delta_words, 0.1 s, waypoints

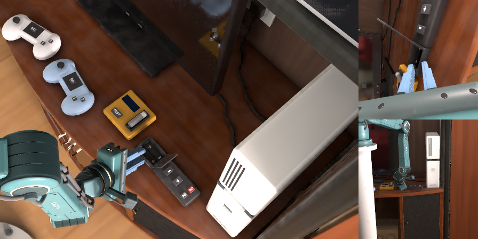R -35 979 359, 57 58 59, -6 74 -67, 17. Camera 1008, 5 91 42, 100 -6 0

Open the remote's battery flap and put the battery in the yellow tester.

R right 23 up 1 away 26 tipaway 0
